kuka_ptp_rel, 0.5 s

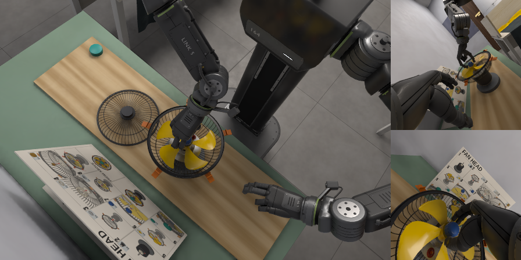R joints 119 13 -127 118 62 -60 113, 469 -7 173, -1 0 -100, 100 2 -1, 36, tips 12 15 104, 20 63 105, 6 63 105, -8 34 52, -18 33 47. L joints 90 79 -99 109 141 -42 -69, 468 236 212, 14 -36 -92, -32 86 -39, 70, tips 13 2 105, 20 -80 105, 5 -80 106, -8 -34 55, -18 -33 50. Torso joints 731. Base. Camera 721 147 947, -34 -18 -92, -66 74 10

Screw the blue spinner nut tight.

R: PTP_REL {A1 -2.61, A2 9.37, A3 -1.48, A4 -7.28, A5 30.80, A6 29.20, A7 -78.35}
R: GRIP(36.3)
R: SET_ring({ring_x 0.1, ring_y -0.5, ring_z 2.6})
R: SET_little({little_x 0.1, little_y -0.8, little_z 2.5})
L: PTP_REL {A1 -0.09, A2 0.06, A3 0.01, A4 -0.11, A5 0.18, A6 -0.08, A7 -0.26}
L: GRIP(69.5)
